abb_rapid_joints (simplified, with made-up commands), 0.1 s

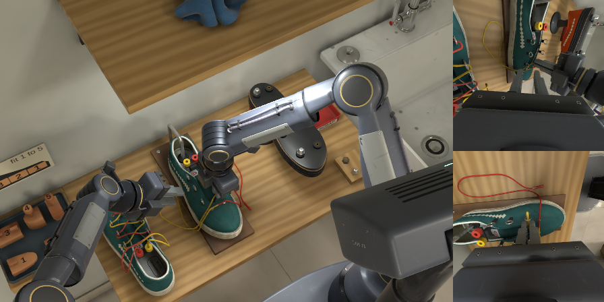R joints -5 54 30 94 -51 59 -28, 463 -10 898, 0 0 -100, -100 0 0, 4. L joints 40 47 49 100 -13 46 -172, 476 99 957, 0 -71 -71, 0 -71 71, 22. Torso joints 538. Base. Camera -103 317 2135, 45 -28 -85, -52 -86 1
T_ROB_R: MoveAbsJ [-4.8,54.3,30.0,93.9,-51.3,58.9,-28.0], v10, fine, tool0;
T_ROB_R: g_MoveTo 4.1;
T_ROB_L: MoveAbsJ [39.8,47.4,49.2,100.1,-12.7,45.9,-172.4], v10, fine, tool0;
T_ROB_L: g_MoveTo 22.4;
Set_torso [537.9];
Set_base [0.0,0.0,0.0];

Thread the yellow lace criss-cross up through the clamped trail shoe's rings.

T_ROB_R: MoveAbsJ [-4.5,54.0,30.0,94.2,-51.3,58.9,-28.2], v30, fine, tool0;
T_ROB_R: g_MoveTo 22.1;
Set_base [-0.2,0.2,0.0];
